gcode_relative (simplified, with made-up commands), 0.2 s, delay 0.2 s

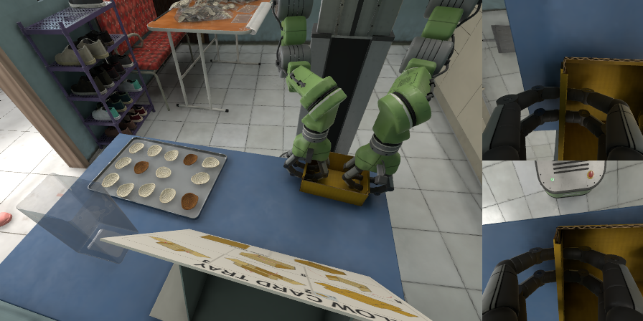R 429 -89 11, 1 0 -100, 8 100 0, 2, tips 18 -11 128, 18 7 127, -18 7 127, -18 -11 127. L 442 65 14, 1 0 -100, -7 -100 0, 2, tips 18 9 126, 18 -10 127, -18 -10 127, -18 9 126. Base. Camera 901 -126 555, -65 -21 -73, -26 96 -5

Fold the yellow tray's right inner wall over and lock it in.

T1 G91 G1 X2.5 Y0.6 Z7.2 A0.1 B-0.6 C-0.1 S0.0
T2 G91 G1 X0.0 Y0.0 Z0.0 A0.0 B0.0 C0.0 S0.0
